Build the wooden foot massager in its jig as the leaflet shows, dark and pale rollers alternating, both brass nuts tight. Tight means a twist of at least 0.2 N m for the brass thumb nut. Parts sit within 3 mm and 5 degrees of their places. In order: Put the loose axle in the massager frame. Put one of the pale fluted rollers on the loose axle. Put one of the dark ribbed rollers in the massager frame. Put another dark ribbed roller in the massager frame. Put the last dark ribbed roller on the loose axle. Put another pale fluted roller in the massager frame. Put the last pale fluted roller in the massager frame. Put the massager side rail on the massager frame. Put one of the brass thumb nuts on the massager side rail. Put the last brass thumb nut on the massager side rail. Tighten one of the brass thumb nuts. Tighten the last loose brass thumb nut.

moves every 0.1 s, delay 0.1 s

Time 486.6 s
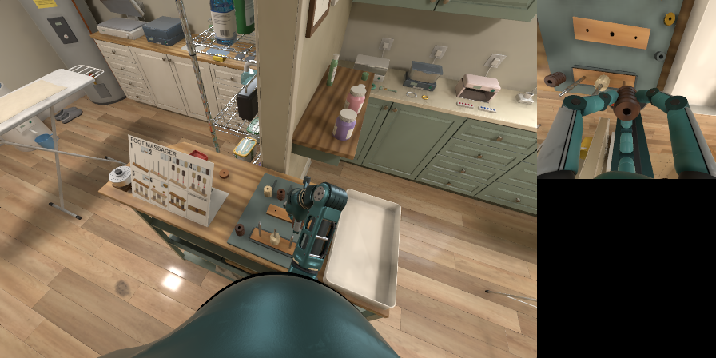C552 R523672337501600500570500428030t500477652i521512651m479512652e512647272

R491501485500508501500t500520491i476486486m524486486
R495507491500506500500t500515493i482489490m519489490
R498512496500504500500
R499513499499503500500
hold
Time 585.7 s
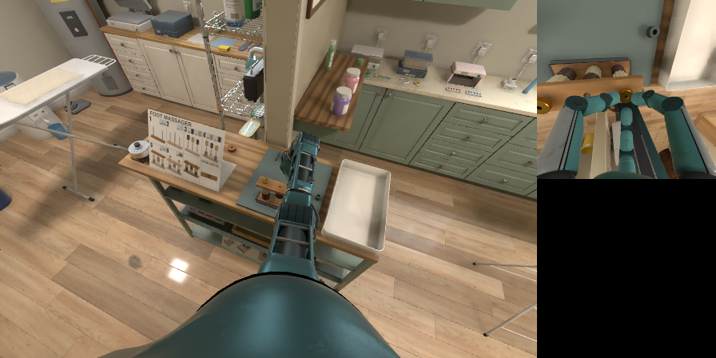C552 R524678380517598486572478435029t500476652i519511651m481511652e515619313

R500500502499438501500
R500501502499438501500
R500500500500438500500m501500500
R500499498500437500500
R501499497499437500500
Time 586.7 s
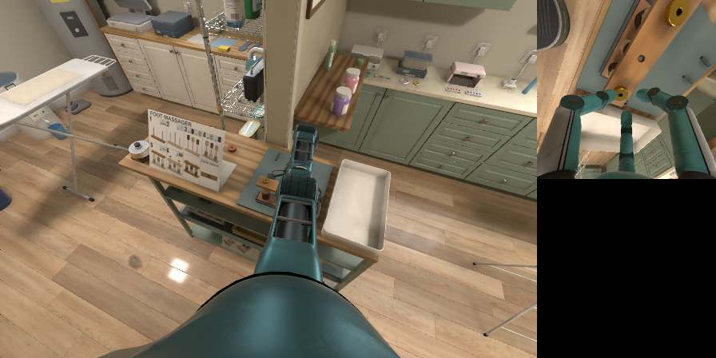C552 R525678381503598521511479597035t500474652i522513653m477513653e514605322

R501500500500438500500
R501500500500437500500
R501500501500437500500
R501500501500438499500
R500500501500438499500
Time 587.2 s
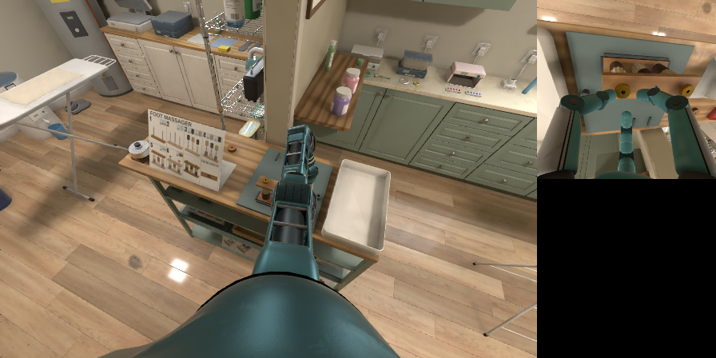C552 R526677381482598512419478554035t500474652i522513653m477513653e512612318

R499501499500438500500
R499500499500438500500
R499500498500438500500
R499501499500441500500
R500509499500462500500
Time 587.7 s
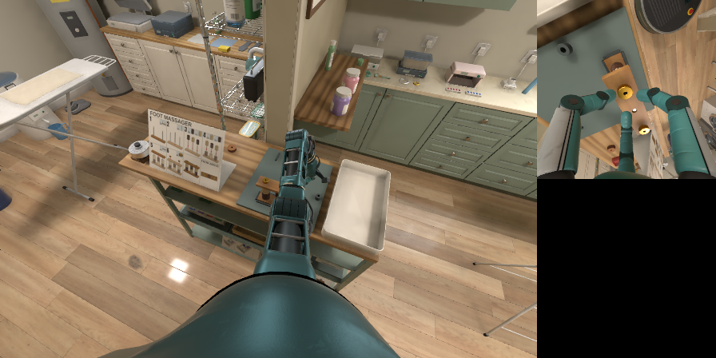C552 R525678380481598489415478453035t500474652i522513653m478513653e511620313

R501516500500485500500
R500513499
R500505500
hold
hold
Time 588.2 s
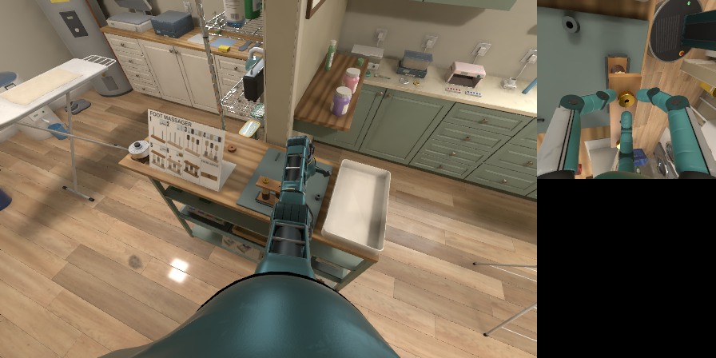C552 R525682380484598485428478434035t500474652i522513653m478513653e512620312

Rt500502501i497498500m503498500
R500500500500499500500t500504501i495497500m505497500
Rt500505500m505497500
R500500500500500500500t500506500i495497500m505497500
R500500500500501500500t500506500i495497500m505497500
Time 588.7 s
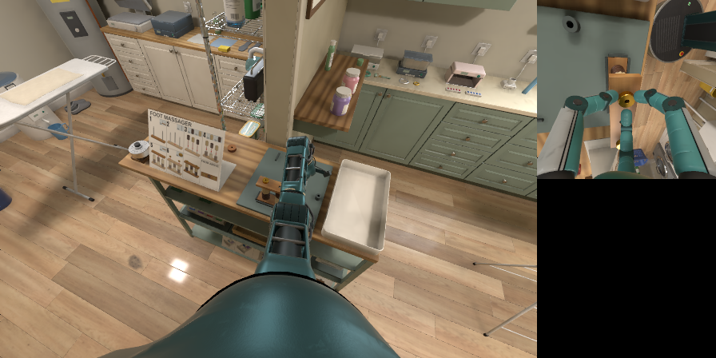C552 R525682380484598485428478434025t500479653i518511653m482510653e512620312

R500500500500505500500t500505500i499500500m505497500
R500500499500525500500t500500499i500500499m506497499
R500501498500547500500t500506497i491495496m507496496
R500502498500560500500t500515493i480489490m516491490
R500501497500563500500t500523488i473484483m524486483
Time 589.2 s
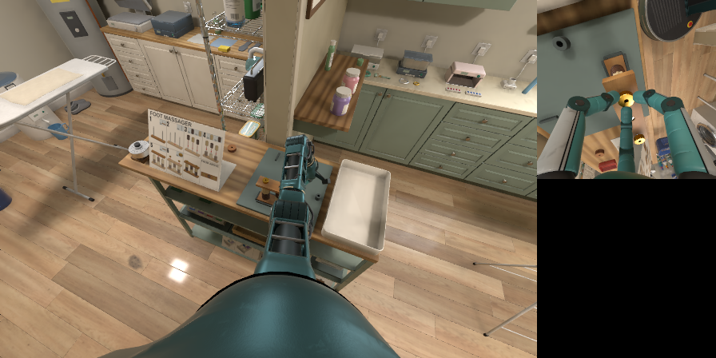C552 R525682380478598496404478481019t500480653i516509652m487508652e511618314

R500501497500564500500t500526486i471483480m527484480
R498503497499564500500t500523487i475486482m522487483
R497503498499564500500t500524487i474485482m523487483
R496503498499563500500i474485481m524486482
R496503499499563500500
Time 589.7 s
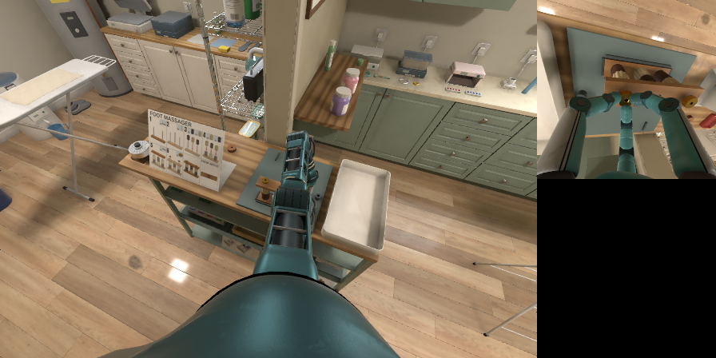C552 R525682380487597519442477578013t500482652i513507651m490506650e512612319

R495503499499563500500
R495503500499563501500
R495503501500563501500
R495503501500563501500
R494503502500564501500
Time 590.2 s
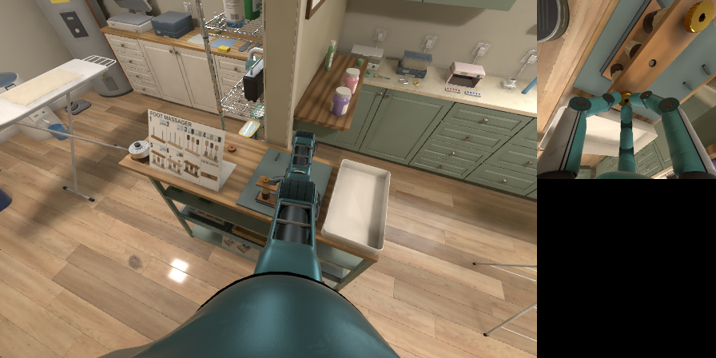C552 R525682380512597520544477587013t500482652i513507651m490506651e515609320

R495503502500564502500
R495503503501563502500
R496503504501563502500
R497503504501564501500
R498503505501564501500
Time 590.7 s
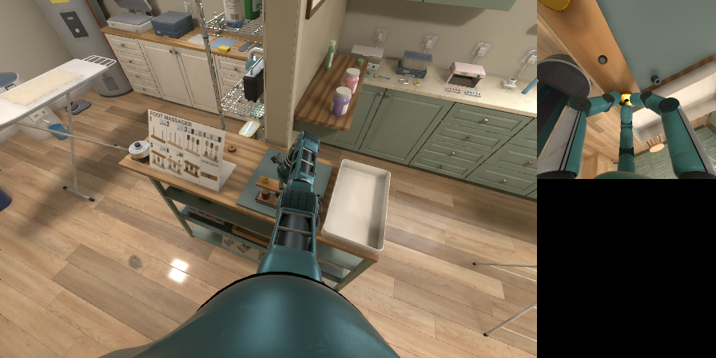C552 R525682380524597498597476499013t500482652i513507651m490506651e515615317

R499503505502564501500
R500503505502564501500
R501503504502564500500
R501503504502563500500
R502502504503559500500
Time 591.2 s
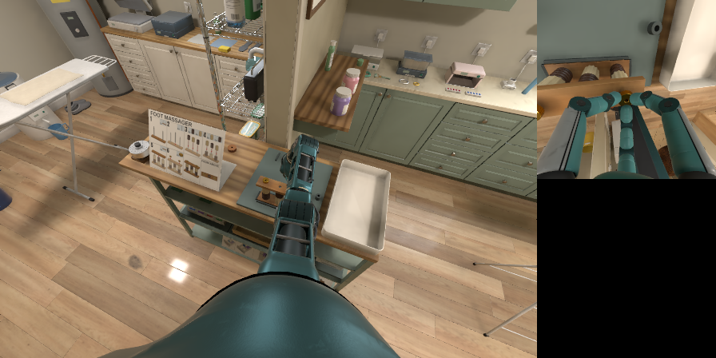C552 R525682380512597479551476417013t500482652i513507651m490506651e515619313

R501502503503539500500
hold
hold
hold
R500501502t500521488i476486483m521488484
R501498502501498500500t500510494i489493492m509495493
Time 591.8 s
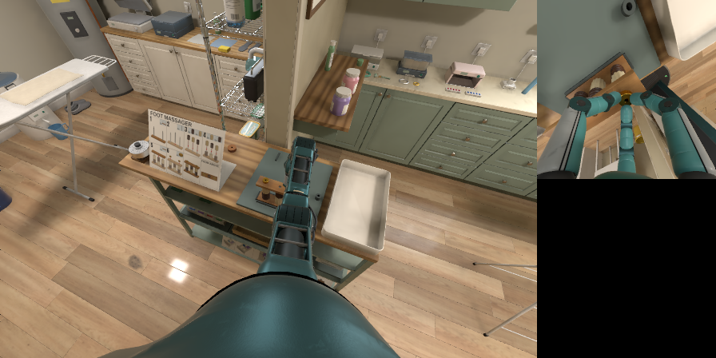C552 R525682380502597477509477403013t500482652i513507651m490506651e513621311

R500491502501494500500t500497499i504502499m494504500
R500485502501488500500t500493500i509505501m488507502
R499486501501470500500t500491501i511506501m487508502
R499494498500451500500t500494501i508505502m491505502
R499499499500440500500i503502501
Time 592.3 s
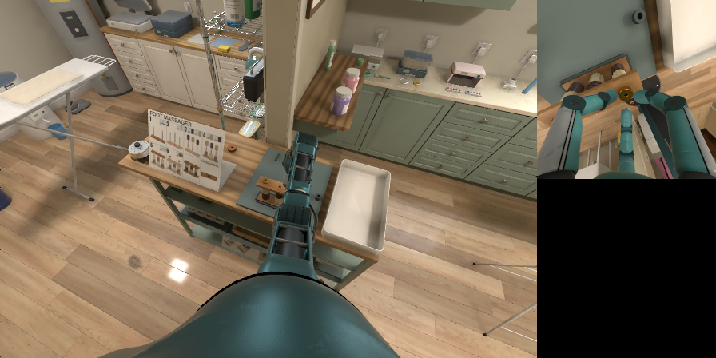C552 R525678380511597480546478414035t500474652i522513652m478513652e514621312

R499500502500437501500
R500500503500437501500
R500500503500438501500
R500500501500438501500
R500499499499438500500
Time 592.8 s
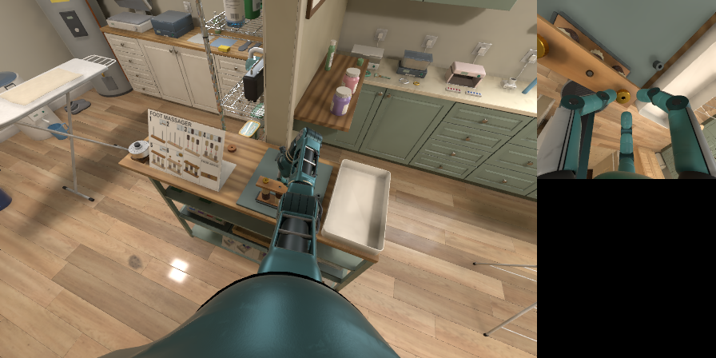C552 R525678381522598501598478503035t500474652i523513652m477513652e516613317

R500500498499438500500
R501500498500438500500
R501500498500437501500
R501500499499438500500
R501499499499438500500
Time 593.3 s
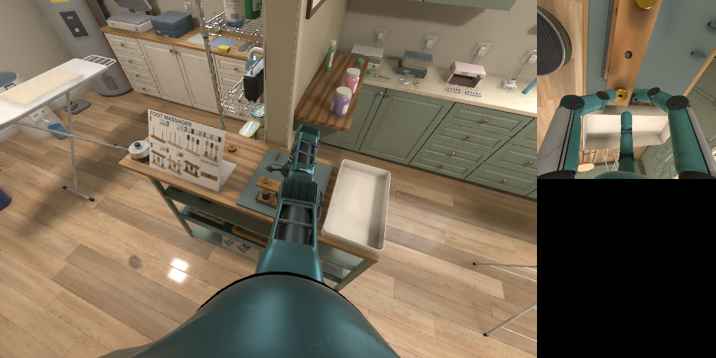C552 R525678381509598520542478588035t500474652i523513652m477513652e515606321

R502499500499438500500
R501500500499437500500
R501500501500437499500
R501500501500437499500
R501500501500438500500
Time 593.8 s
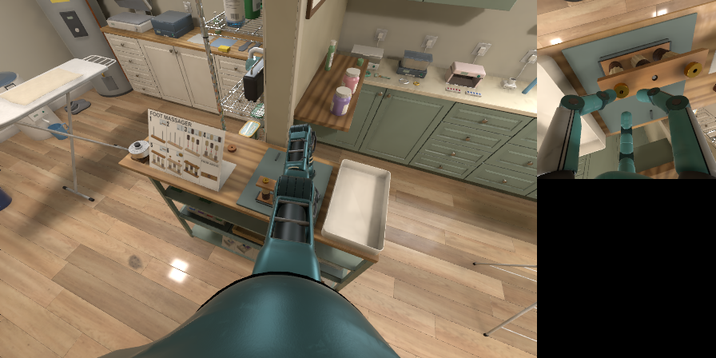C552 R526678381487598517441479578035t500474652i523513652m477513652e513608320

R500500501500438500500
R500500500500438500500
R500500499500438500500
R499500498500437500500
R499501498500437500500
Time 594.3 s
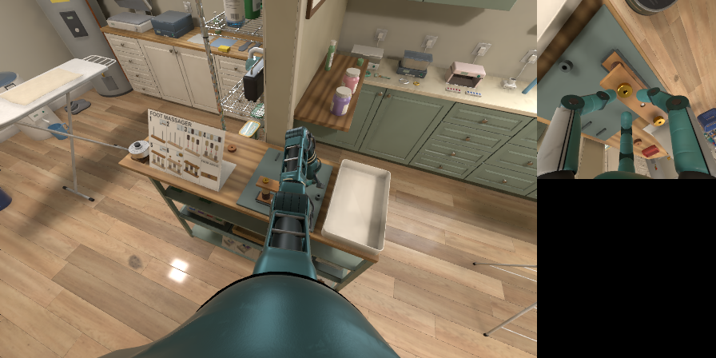C552 R525677381478598496404478483035t500474652i522513652m477513652e511617315

R499502499500442500500
R500509500501463500500
R500515500501485500500
R500513499
R500505500500500500500
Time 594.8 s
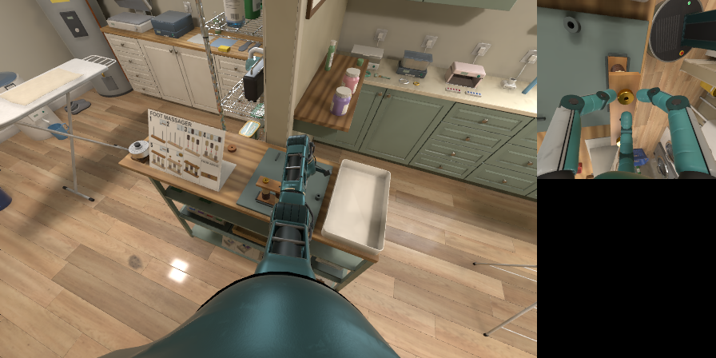C552 R525682380484598485428478434035t500474652i522513652m477513652e512621312

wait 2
Rt500502500i498499500m502499500
Rt500504500i496498500m504498500
Rt500504500i496497500
Rt500504500i496497500m504498500
Rt500504500i496497500m504498500
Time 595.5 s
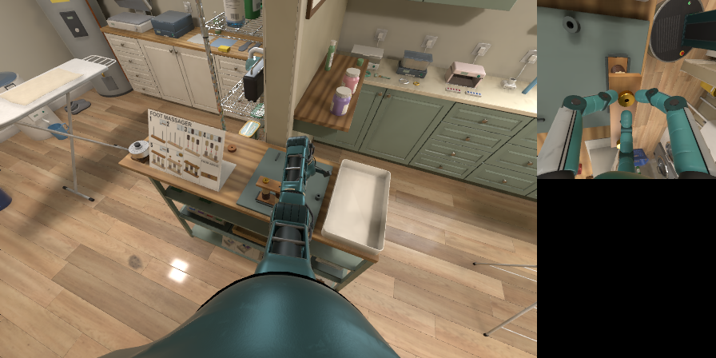C552 R525682380484598485428478434028t500478652i519511653m481511652e512621312

R501500500500505500500t500504500i496497500m504498500
R501501499500525500500t500504500i495497500m504498500
R500502498500547500500t500499500i500500499m504498500
R499502498500560500500m504498500
R499502498500564500500t500505498i493496497m505497498
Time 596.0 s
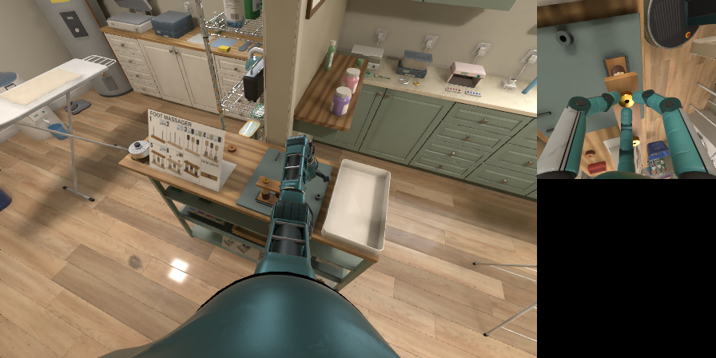C552 R525682380480598491411478461020t500481653i516509653m485509653e511619313

R499502498500564500500t500508497i491494497m505497497
R499502497499563500500t500509497
R498501497499563500500i493495497
R498502498499563500500i494495497
R497502499499563500500i494495497
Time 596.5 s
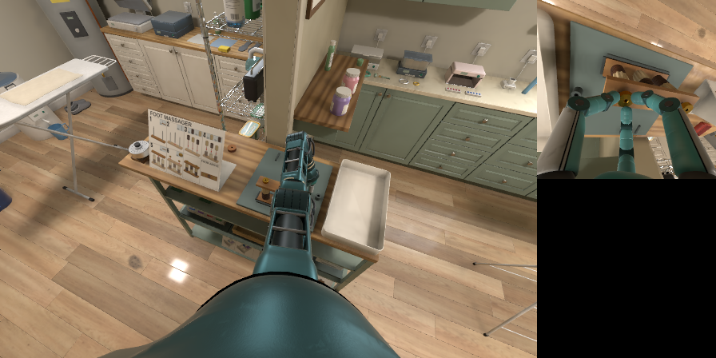C552 R525682380485598517433478571018t500480653i515508652m487508651e512611319

R496502499500564501500i494495497m503498499
R496502499500564501500i494495497m502498499
R496502500500564501500i495495498m502497499
R496502501500563501500i495495498m502497499
R496502502500563501500i495494498m502497499
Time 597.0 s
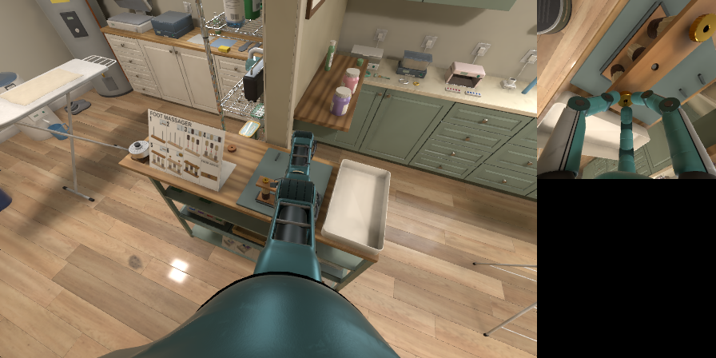C552 R525682380509597520534478591018t500480653i515508652m487508651e515608321

R496502503501563501500i495494497m502497499
R497502503501564501500i495494497m502496498
R498502504502564501500t500508497i495494497m502496498
R499503504502564501500i496494497m502496498
R500503503502564501500t500506498i493496497m505497498
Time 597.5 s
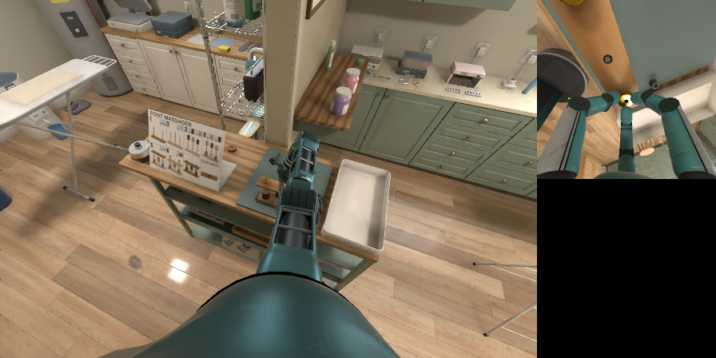C552 R525682380524597501597476509016t500481652i513508652m487508651e516614316

R500503503502563501500t500507497m507496497
R501503503501563501500t500508497i493496497
R501503502501564500500t500509496i491495496m509495496
R501503502501564500500t500510496i490495495m510494495
R501503502502560500500t500510495i489494494m511493494
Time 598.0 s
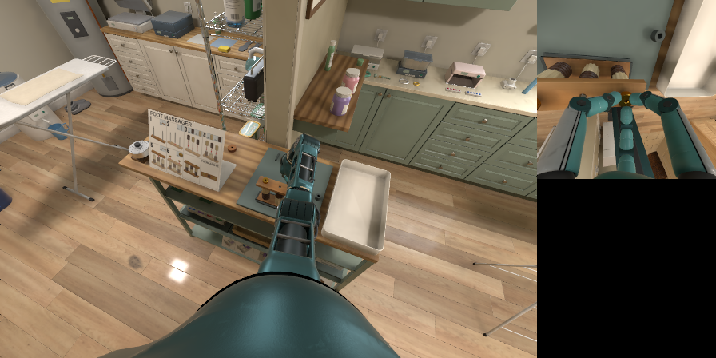C552 R525682380514597481560477423015t500482652i512507651m487507651e515619313

R500503501502539500500t500511495i487493493
Rt500512494i486492492m513493492
hold
Rt500513493i484491490m515491491
hold
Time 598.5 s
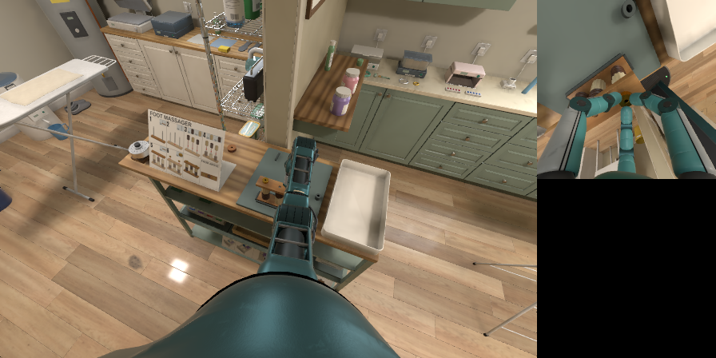C552 R525682380502598478509478403014t500483651i512507652m487507651e513621311

R499502501t500508496i490494494m510494494
R499499501500498500500t500499500i501501499m499501499
R499492501500494500500t500492501i509505501m491505501
R498485501501488500500t500491501i510506501m490506501
R499487500501470500500t500492501i510506501
R499494498500451500500t500497500i504503500
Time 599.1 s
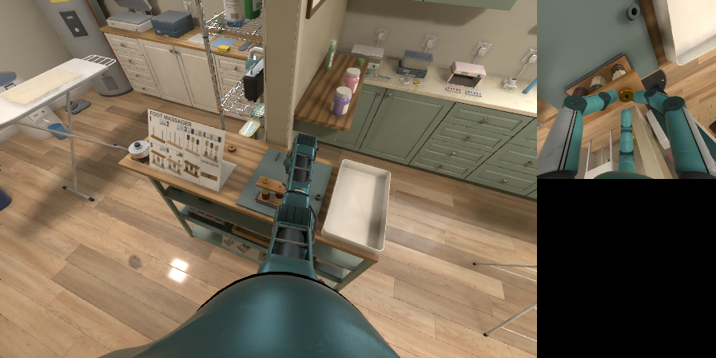C552 R525678380506598479528478407033t500474652i521512652m479512652e514621311

R499499500500440500500i501501500
R499500502500438501500
R500500503500438501500
R500500502500438501500
R500500500500438501500
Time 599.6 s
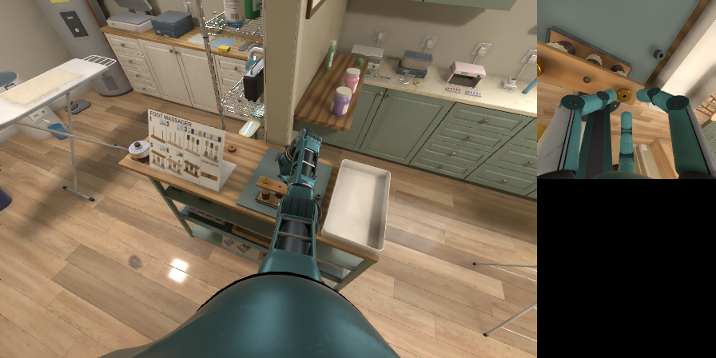C552 R525678381521598495596478480036t500474652i523513652m477513652e516615315

R500499499500439501500
R501499498500439501500
R501500498499438500500
R501500499499438500500
R501499499499438500500
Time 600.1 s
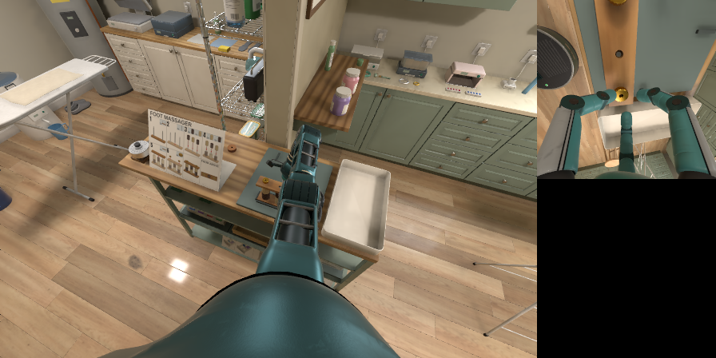C552 R525678381513598516562479576035t500474652i522513652m477513652e516606321

R501499499500439500500
R501500499500438500500
R501500500500438500500
R501500501499438500500
R501500501499438499500
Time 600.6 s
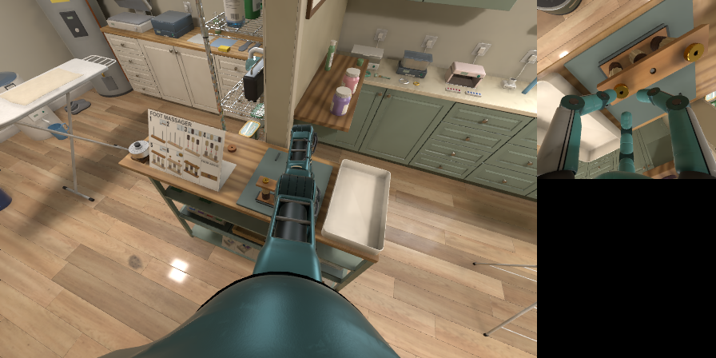C552 R525677381491598519462479590035t500474652i522513652m477513652e513606322

R501500501500438499500
R501500501500439500500
R500500501500438500500
R500500500500438500500
R499501498500438500500
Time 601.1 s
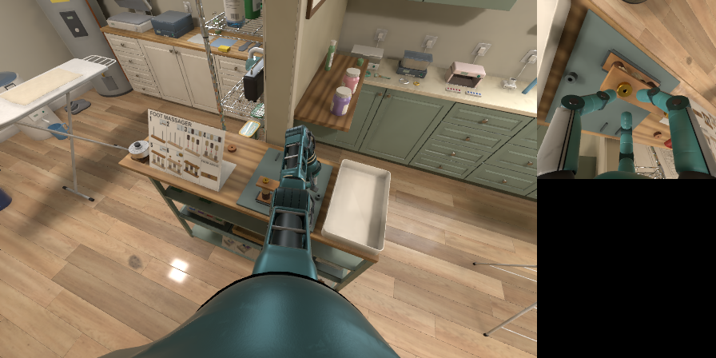C552 R525677381479598501403479508035t500474652i522513652m477513652e511615316

R499500499500439501500
R499502499500443501500
R500509500501462500500
R500516499
R500513499
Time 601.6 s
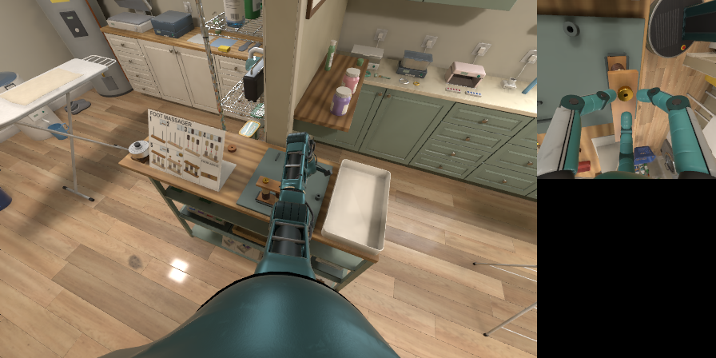C552 R525681380484598486425479438035t500474652i522513652m477513652e511620312

hold
hold
R500500500500500500500
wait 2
Rt500502500i498499500m502499500
Rt500504500i496498500m504498500
Rt500504500
Rt500504500i496498500m504498500
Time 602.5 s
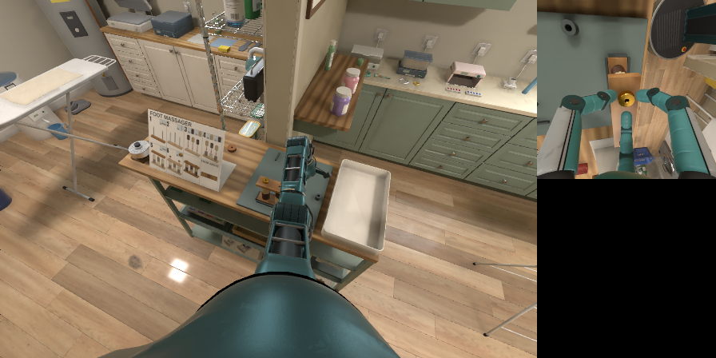C552 R525682380484598486425479438031t500477652i520512652m479512652e512621312

Rt500504500i496498500m504498500
R500500500500505500500t500504500i496498500m504498500
R500501499500525500500t500504500i496498500m504498500
R500503498500547500500t500499500i499500500m504498500
R500503497500560500500m504498500
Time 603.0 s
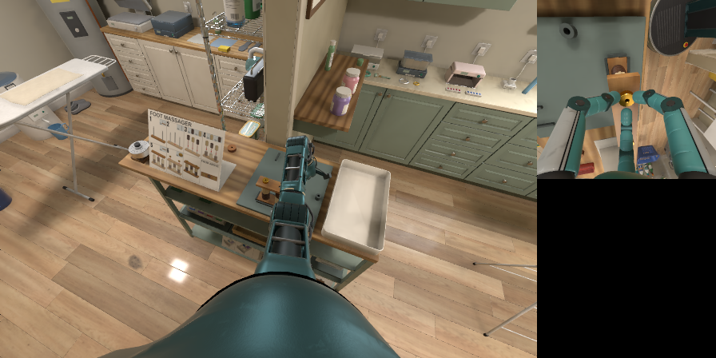C552 R525682380481598491413479456021t500481653i516509653m485509652e511619313

R499502497500563500500i501500500m502499500
R499502498499564500500t500508497i492495496m506496496
R499502498499564500500
R498501498499563500500t500509497m505497497
R497501498500563500500t500509497i493495497
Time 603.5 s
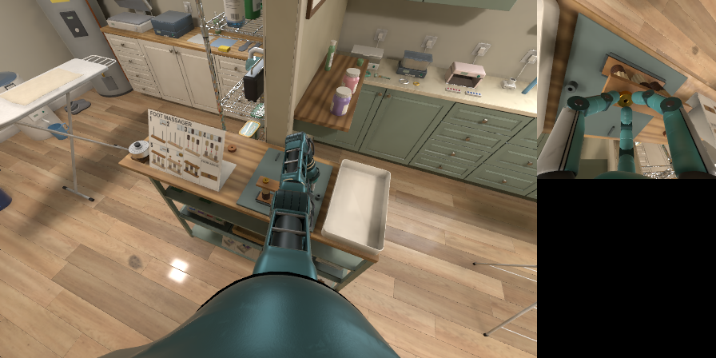C552 R525683380483598514422478559019t500480653i516509652m487508651e512612318

R497501498500563501500i493495497
R496501499500563501500i494495497m504497498
R496501500500563501500i495496497m504497498
R496502501500564501500t500508497i495496498m504497498
R496502502500564501500i496496498m504497498
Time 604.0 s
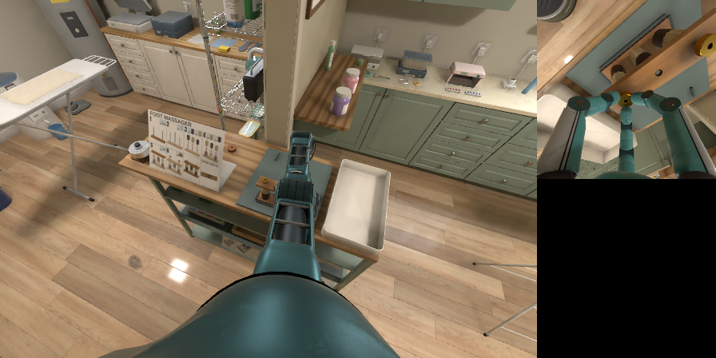C552 R525682380505597522518478596018t500480653i514508651m487508651e514608321

R496502502501563501500i496496498m504497498
R496502503501563501500i496496498m504496498
R498502503501564501500i497496498m504496498
R498502504501564501500t500506498i494497498m505497498
R499503504502564501500t500506497i494497497m506496497
